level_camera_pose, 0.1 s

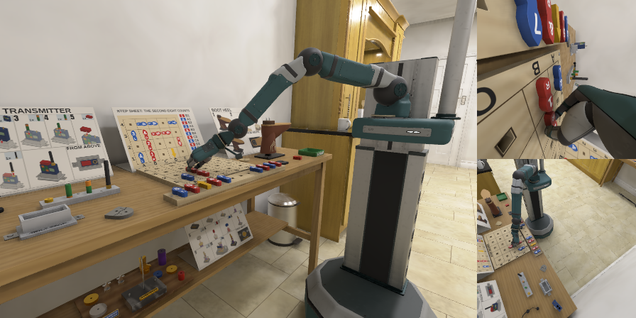R -178 236 913, -52 72 46, -68 -2 -73, 5, tips 15 32 124, 16 60 125, 7 45 63. Base. Camera 250, 0 21 98, 100 -1 0
R455559478448572546432498427005t500500500i500500500m500500500 B500500500

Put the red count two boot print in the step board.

R455559478448572546432498427000t501509497i501491497
